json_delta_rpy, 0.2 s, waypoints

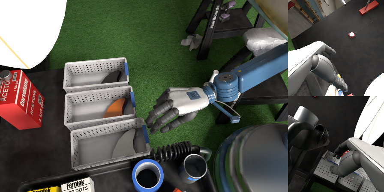R 541 -430 127, 71 -5 -70, 67 -24 70, 42, tips 22 36 177, 34 99 178, 9 100 178, -14 57 94, -31 56 85. L 536 44 379, 55 -82 14, -82 -56 -4, 136, tips 21 15 175, 30 -148 177, 6 -149 178, -18 -150 173, -40 -147 146. Camera 743 -235 812, -29 -42 -86, -84 54 2

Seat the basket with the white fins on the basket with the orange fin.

{"right": {"position": {"x": 27.2, "y": -12.0, "z": -27.2}, "rotation": {"roll": -0.7, "pitch": -1.4, "yaw": -0.5}, "grip": 0.25, "thumb": {"thumb_x": 0.0, "thumb_y": 4.8, "thumb_z": 0.0}, "index": {"index_x": 0.0, "index_y": -4.9, "index_z": 0.0}, "middle": {"middle_x": 0.0, "middle_y": -4.4, "middle_z": 0.6}, "ring": {"ring_x": -0.3, "ring_y": 0.3, "ring_z": -0.2}, "little": {"little_x": 0.6, "little_y": 0.0, "little_z": 0.5}}, "left": {"position": {"x": 0.2, "y": 0.1, "z": -0.1}, "rotation": {"roll": -0.1, "pitch": -0.1, "yaw": 0.0}}}
